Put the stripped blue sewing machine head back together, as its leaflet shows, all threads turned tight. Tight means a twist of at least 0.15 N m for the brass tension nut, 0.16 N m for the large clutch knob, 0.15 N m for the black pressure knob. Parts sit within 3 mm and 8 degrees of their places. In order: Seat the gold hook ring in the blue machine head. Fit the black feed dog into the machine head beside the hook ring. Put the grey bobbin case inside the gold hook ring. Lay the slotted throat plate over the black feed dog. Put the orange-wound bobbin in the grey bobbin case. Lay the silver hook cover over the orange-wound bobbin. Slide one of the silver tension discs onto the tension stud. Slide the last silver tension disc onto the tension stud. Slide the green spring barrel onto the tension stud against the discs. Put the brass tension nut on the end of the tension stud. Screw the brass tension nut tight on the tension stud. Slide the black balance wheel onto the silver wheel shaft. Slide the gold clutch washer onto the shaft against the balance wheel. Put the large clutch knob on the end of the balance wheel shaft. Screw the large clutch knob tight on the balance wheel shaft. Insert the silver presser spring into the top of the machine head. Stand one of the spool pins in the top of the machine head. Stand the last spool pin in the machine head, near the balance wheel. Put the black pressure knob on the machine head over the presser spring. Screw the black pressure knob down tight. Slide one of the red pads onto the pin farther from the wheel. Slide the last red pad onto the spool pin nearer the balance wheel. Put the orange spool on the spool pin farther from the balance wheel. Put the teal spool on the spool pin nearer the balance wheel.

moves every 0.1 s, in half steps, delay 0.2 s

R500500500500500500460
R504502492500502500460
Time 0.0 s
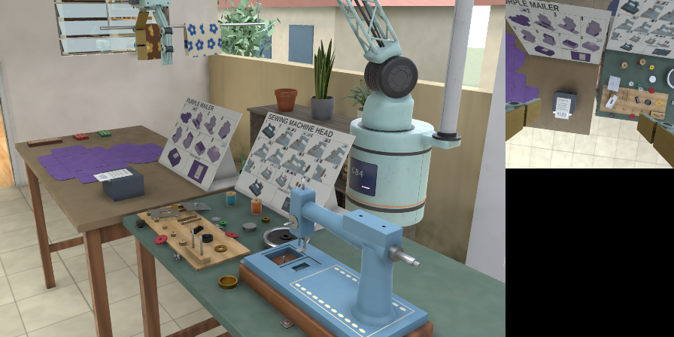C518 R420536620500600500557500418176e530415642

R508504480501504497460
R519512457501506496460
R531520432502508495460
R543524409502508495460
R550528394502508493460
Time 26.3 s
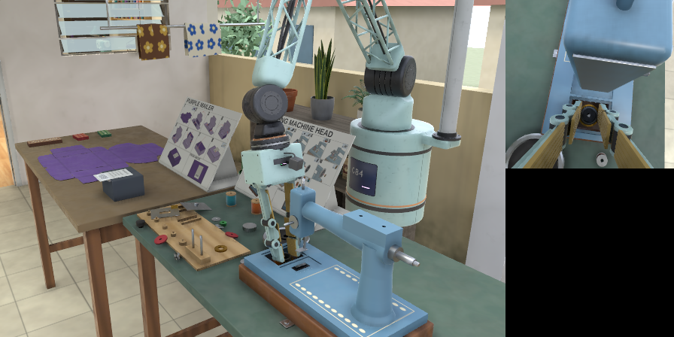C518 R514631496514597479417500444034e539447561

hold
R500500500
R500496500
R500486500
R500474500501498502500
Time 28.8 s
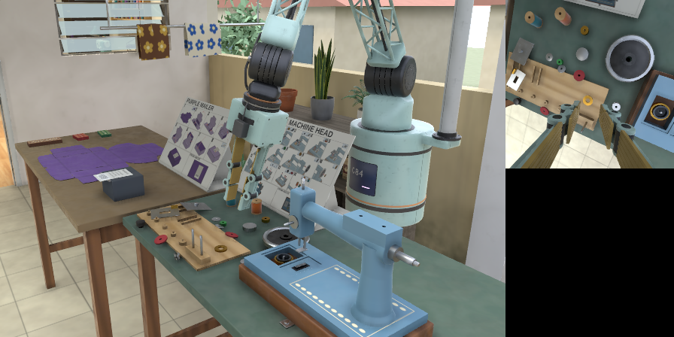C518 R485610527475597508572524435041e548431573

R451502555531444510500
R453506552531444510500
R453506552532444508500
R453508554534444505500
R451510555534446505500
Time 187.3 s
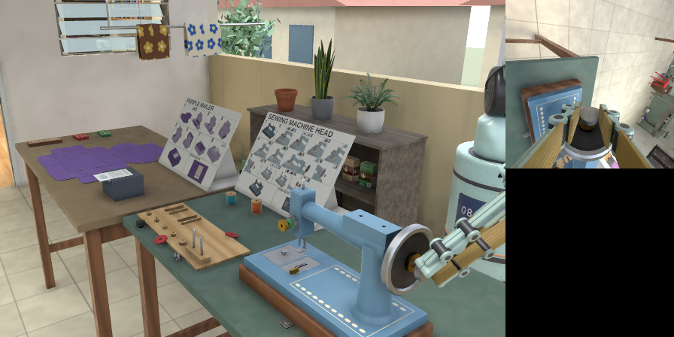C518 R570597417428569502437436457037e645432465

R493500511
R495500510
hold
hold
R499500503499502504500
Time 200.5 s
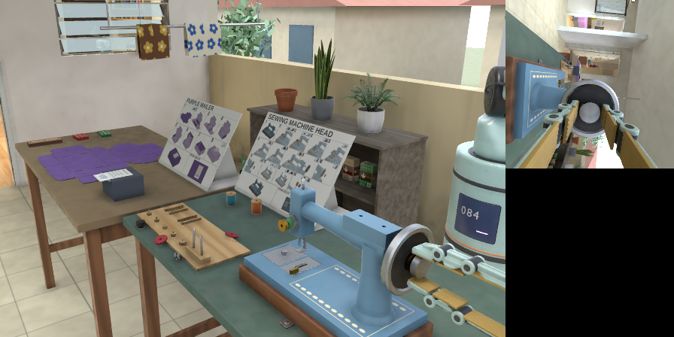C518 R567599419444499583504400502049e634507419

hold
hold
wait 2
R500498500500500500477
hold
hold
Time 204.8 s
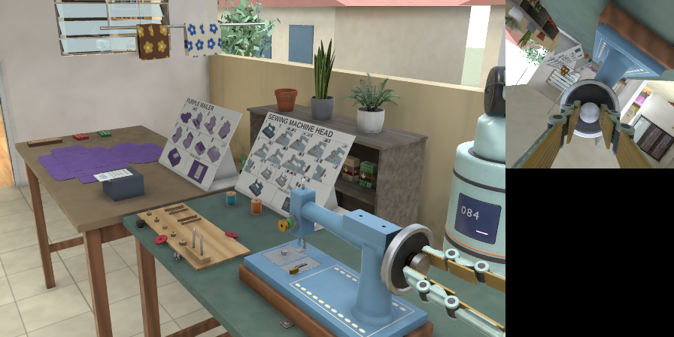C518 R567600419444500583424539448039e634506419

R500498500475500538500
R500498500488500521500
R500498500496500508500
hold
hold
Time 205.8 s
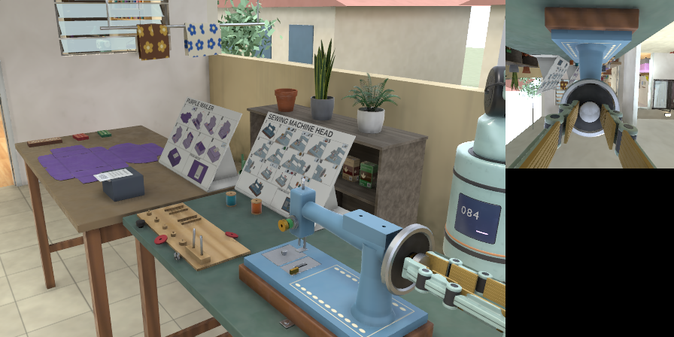C518 R567599419444500583418488444049e634506419

R500500500510500486500
R500500500521500469500
R500502500532500453500
R500500500540500439500
R500500500545500434500
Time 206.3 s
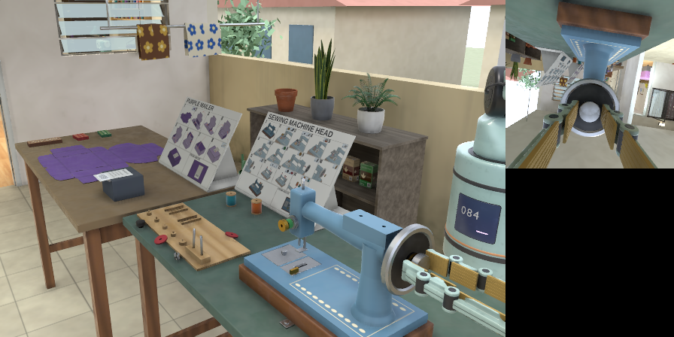C518 R567599419444500583417507444049e634506419

R500500500546500431500
R500500500546500431500
R500500500547500433500
R500500500547500433500
R500500500547500433500
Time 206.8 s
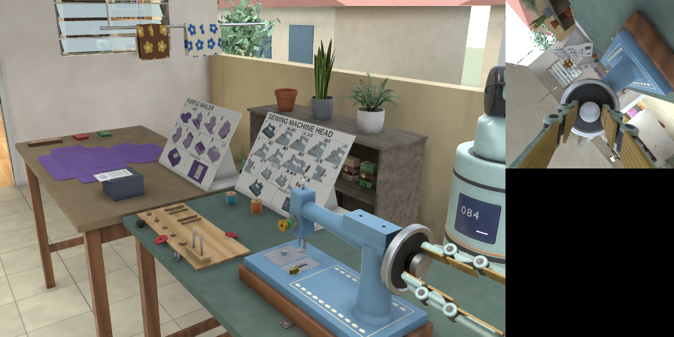C518 R567599419444500583444573462049e634506419

R500500500547500433500
R500500500547500433500
R500500500546502431500
R500500500545502434500
R500500500545500434500
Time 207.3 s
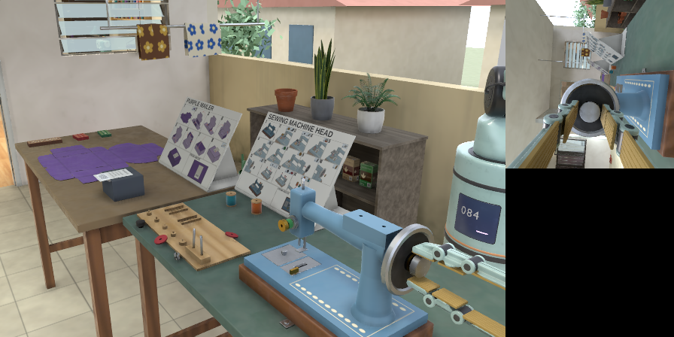C518 R567599419444499583501600501049e634507419

R500500500547500433500
R500500500546500431500
R500502500546500431500
R500498500545500434500
R500500500545500434500
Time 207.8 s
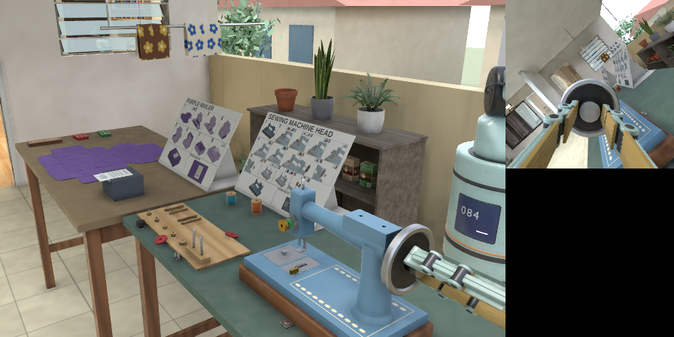C518 R567599419444500583558571539049e634507419

R500500500547500433500
R500500500546500431500
R500500500546500431500
R500500500545500434500
R500500500545500434500
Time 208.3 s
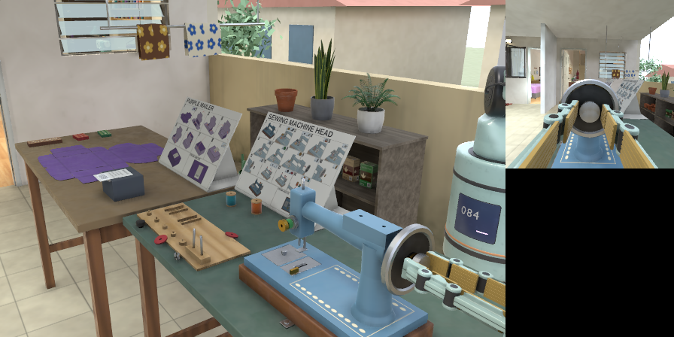C518 R567599419444500583583503556049e634507419

R500500500547500433500
R500500500547500433500
R500502500547500433500
R500500500545500434500
R500498500544500432500
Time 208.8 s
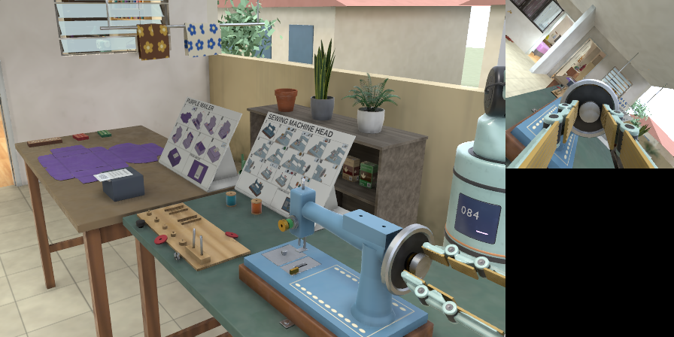C518 R567599419444499583566439545049e634507419

R500498500544500432500
R500500500539500442500
R500502500531500455500
R499500498519500474500
R500500500
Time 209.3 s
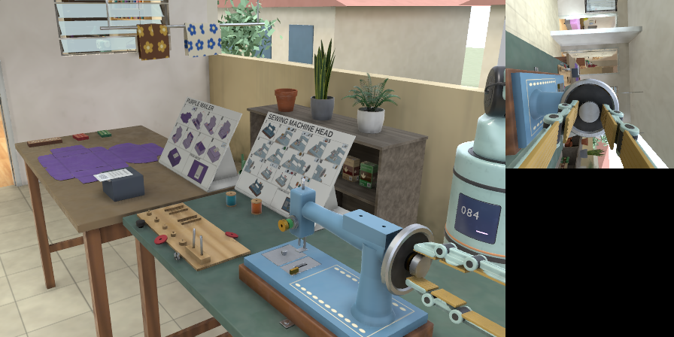C518 R567599419444500583516402511049e634506419

hold
R500500500500500500500
hold
R500500500500500500477
hold
hold
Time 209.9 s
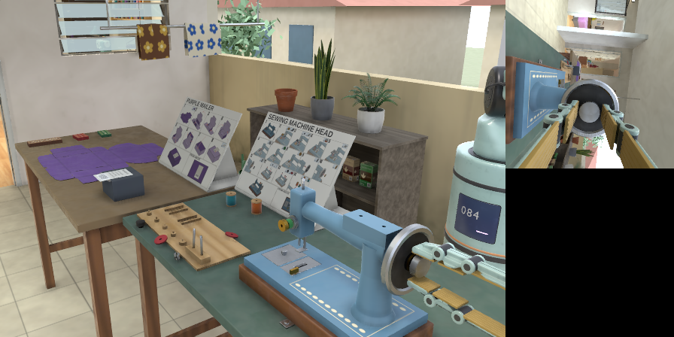C518 R567599419444500583504400502049e634506419

hold
hold
R500500500493500509500
R500500500483500525500
R497500499472500541500
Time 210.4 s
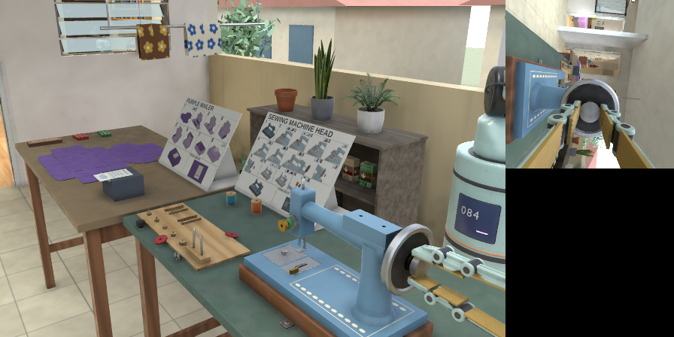C518 R567599419444500583505400503039e634506419

R498500501460500556500
R498500501455500566500
R500500500454500569500
R500500500454500569500
R500500500456500568500
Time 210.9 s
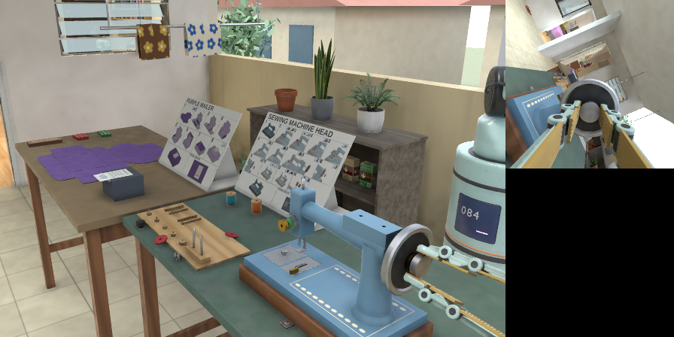C518 R567599419444500583548419533039e634507419

R498500501456500568500
R498500501456500568500
R499500498453500567500
R499500498454500569500
R500500500456500568500
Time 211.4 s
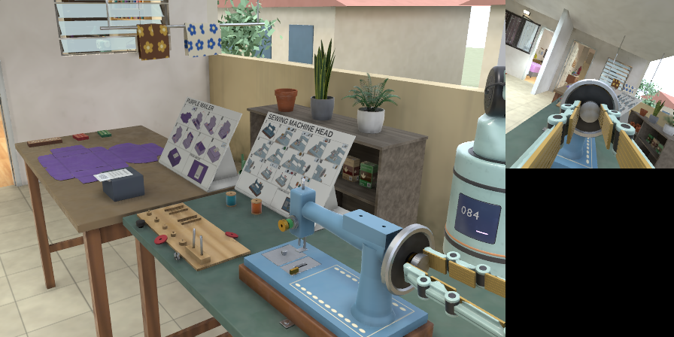C518 R567599419444500583581481555039e634507419

R498500501456500568500
R498500501453498567500
R498500501453498567500
R499500498453498567500
R499500498456500568500
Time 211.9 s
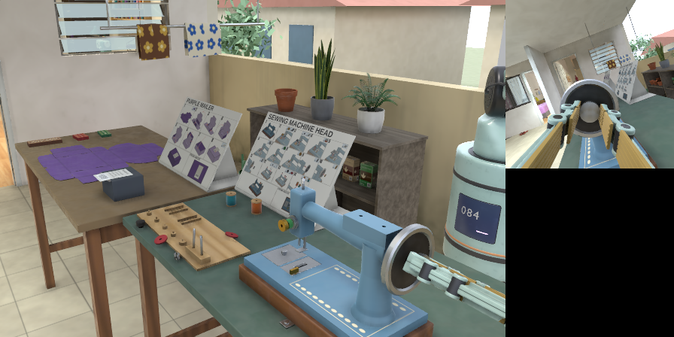C518 R567599419444500583569554547039e634507419

R497500499456500568500
R497500499456500568500
R498500501456498568500
R500500500456498568500
R499500498454498569500
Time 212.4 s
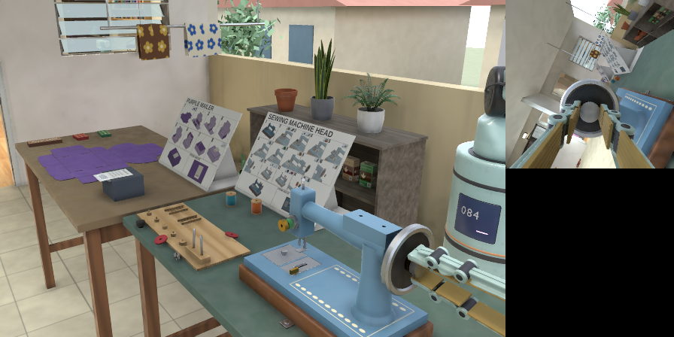C518 R567599419445500583525595517039e633507419

R499500498456500568500
R497500499456500568500
R497500499456500568500
R498500501456498568500
R499500498456498568500
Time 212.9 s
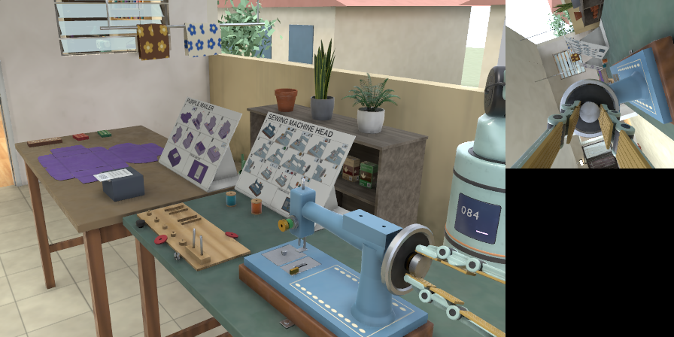C518 R567599419444500583458586472039e633507419

R499500498456500568500
R497500499453500567500
R497500499453500567500
R497500499458500563500
R499500498466500550500
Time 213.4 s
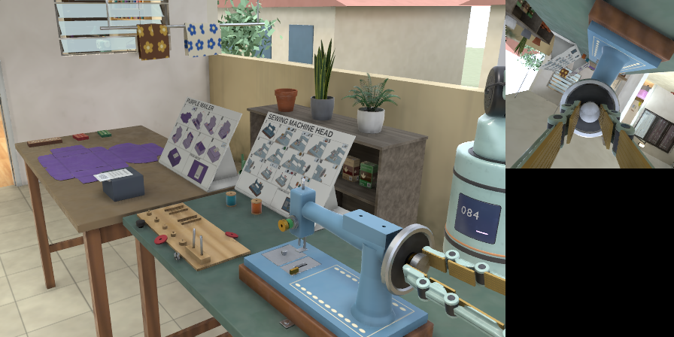C518 R567599419444500583423535448039e634506419

R499500498476500534500
R500500500489500517500
R497500499498500505500
hold
hold
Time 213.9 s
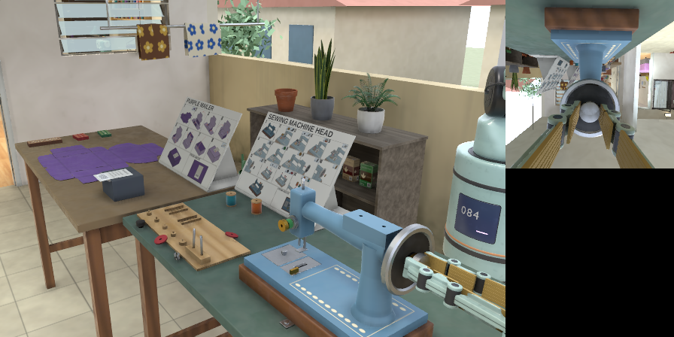C518 R567599419444500583418488444039e634506419

R499500498500500500510
R499500498500500500509
hold
hold
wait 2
R501500502502500495500
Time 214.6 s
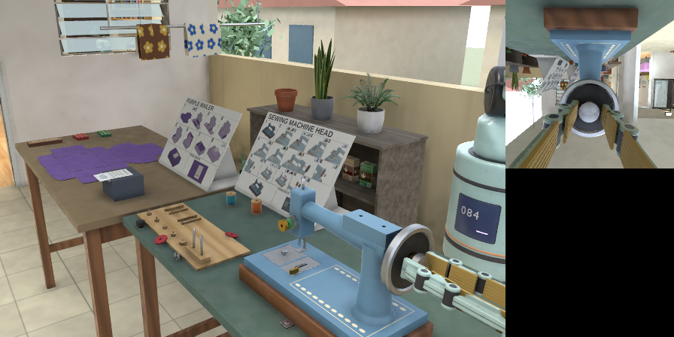C518 R566599419444500583418488445048e633507419

R501500502512500481500
R500500500525500464500
R499500498537500447500
R500500500543500436500
R500500500546500431500
R500500500546500431500
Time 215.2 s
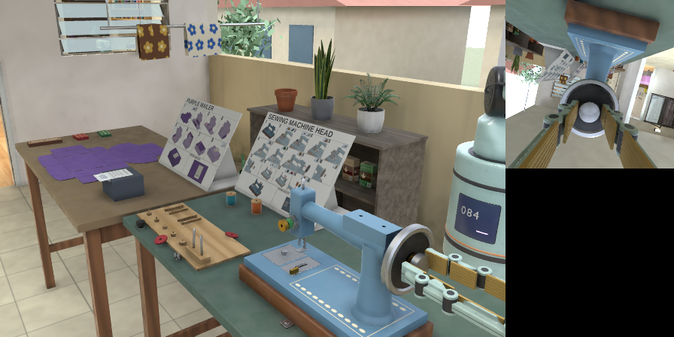C518 R566600419444500583418510444048e633507419

R500500500546500431500
R500500500546500431500
R500500500548500430500
R500500500548500430500
R500500500546500431500
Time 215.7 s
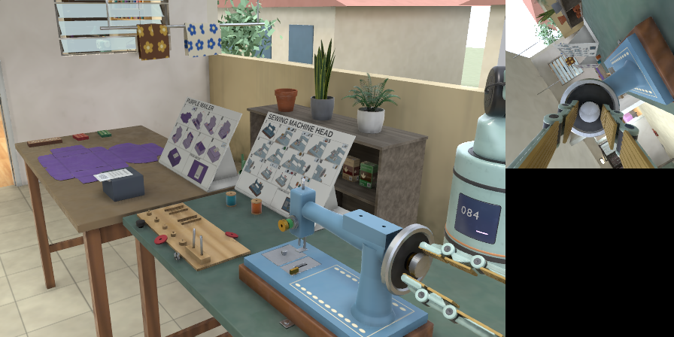C518 R566599419444500583452581467048e634507419

R500500500546500431500
R500500500546500431500
R500500500547500433500
R500500500547500433500
R500500500548500430500
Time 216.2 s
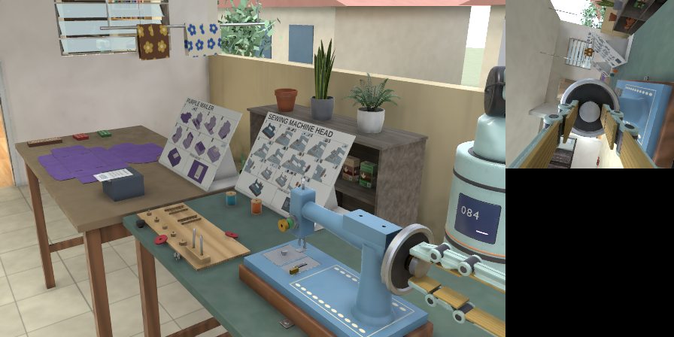C518 R566599419444500583513599509048e634506419

R500500500548500430500
R500500500546500431500
R500500500546500431500
R500500500547500433500
R500500500549500432500
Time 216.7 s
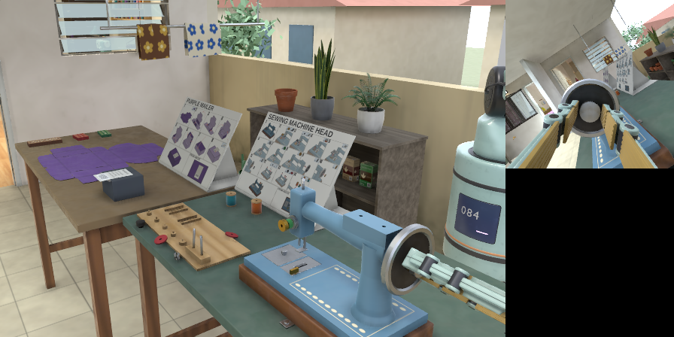C518 R567599419444500583566559545048e634506419

R500500500548500430500
R500500500546500431500
R500500500546500431500
R500500500546500431500
R500500500546500431500
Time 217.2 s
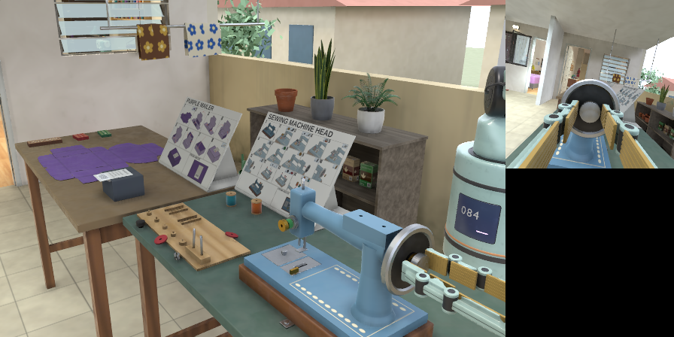C518 R567599419444500583582486556048e634506419

R500500500546500431500
R500500500547500433500
R500500500549500432500
R500500500548500430500
R500500500546500431500
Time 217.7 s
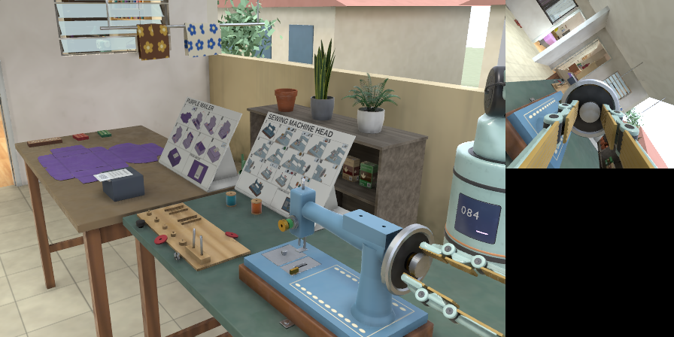C518 R567599419444500583550421534048e634506419

R500500500538500445500
R500502500528500459500
R500500500515500476500
R500498500506500492500
hold
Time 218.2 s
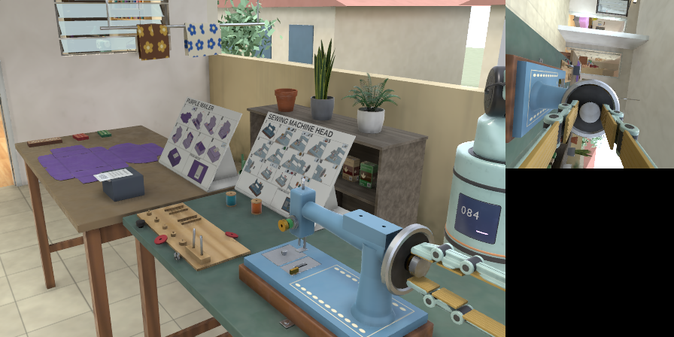C518 R567600419444500583499400499048e634507419

hold
R500500500498500501477
hold
hold
hold
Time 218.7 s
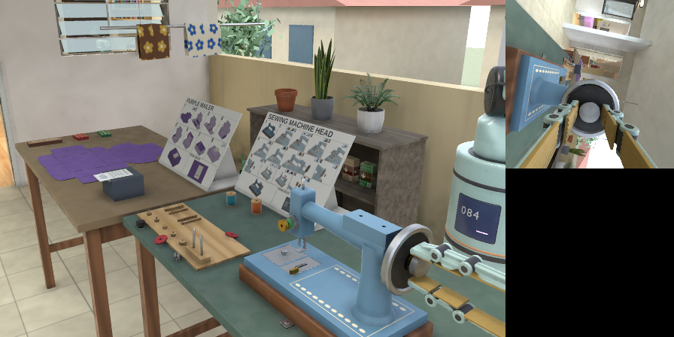C518 R567599419444500583495400496048e634506419

R500500500501500502500
R500500500492500513500
R500500500482500527500
R500500500469500545500
R500500500461500558500
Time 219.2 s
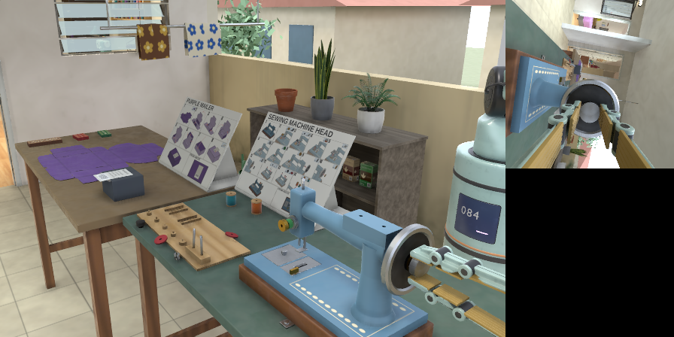C518 R567599419444500583497400497038e634506419

R498500501455500566500
R500500500455500566500
R500500500453500567500
R500502500454500569500
R498502501454500569500
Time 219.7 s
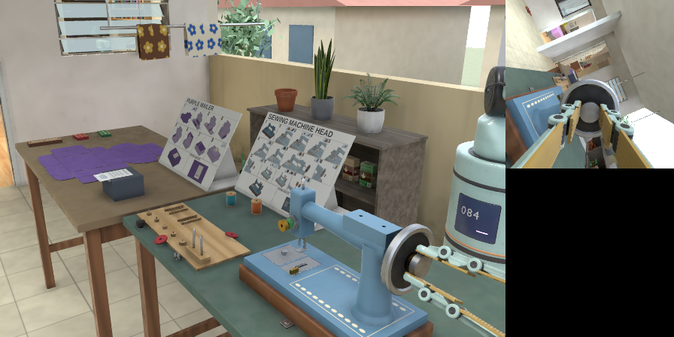C518 R567599419444500583548419533038e634506419

R498502501455500566500
R498502501455500566500
R498502501453500567500
R498502501453500567500
R498502501453498567500
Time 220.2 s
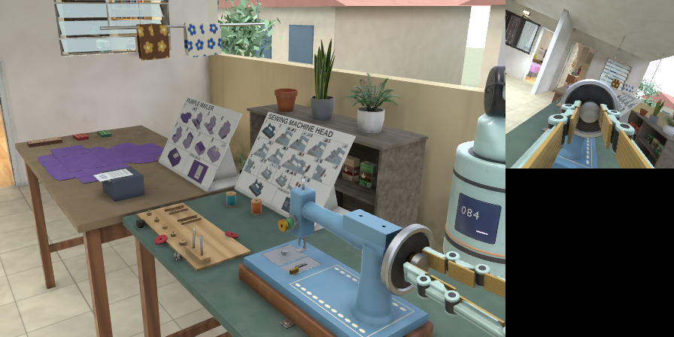C518 R567599419444499583580474554038e633507419

R498502501454498569500
R498502501454500569500
R497502499453500567500
R497502499455498566500
R498500501455498566500
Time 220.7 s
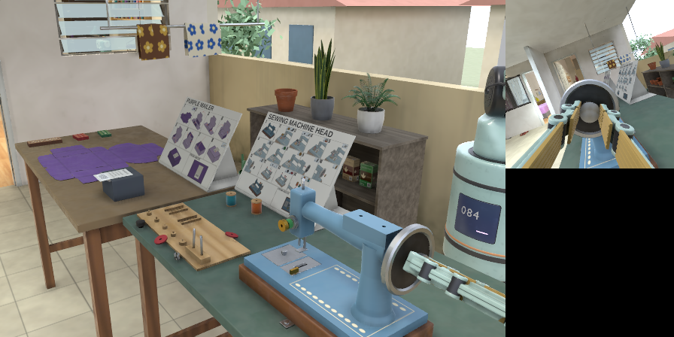C518 R567599419444499583569555547038e633507419

R498500501453500567500
R498500501454500569500
R500500500454498569500
R500500500454498569500
R500500500454500569500
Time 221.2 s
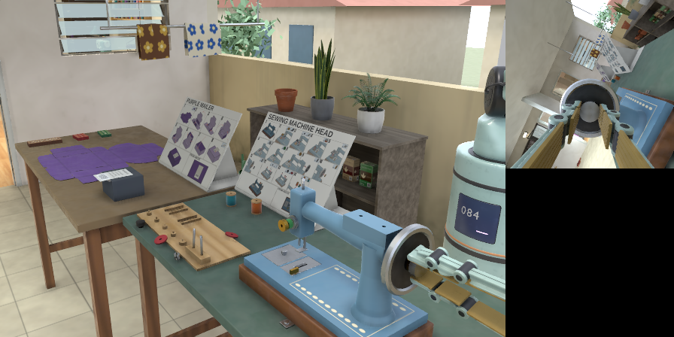C518 R566599419444500583525595517037e633507419

R500500500452500570500
R498500501450500568500
R500500500452500570500
R498500501452500570500
R500502500452500570500
